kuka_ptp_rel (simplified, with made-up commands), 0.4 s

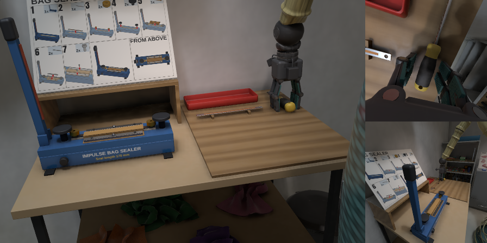R joints 146 19 -26 114 1 -27 4, 583 -540 25, 0 0 -100, -60 -80 0, 56. Torso joints 534. Base. Camera 80 422 435, 66 -64 -40, -72 -69 -7

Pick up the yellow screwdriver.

PTP_REL {A1 0.81, A2 -0.40, A3 -0.26, A4 0.08, A5 -0.01, A6 -0.75, A7 0.03}
